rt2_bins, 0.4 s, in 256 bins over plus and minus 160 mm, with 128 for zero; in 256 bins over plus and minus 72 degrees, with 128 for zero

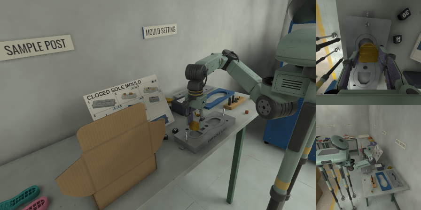R 466 229 91, 0 -1 -100, 100 8 0, 51. Base. Camera 29 760 531, 72 -53 -44, -62 -78 -9

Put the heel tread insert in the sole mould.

0 123 131 119 129 128 124 170 128 128 128
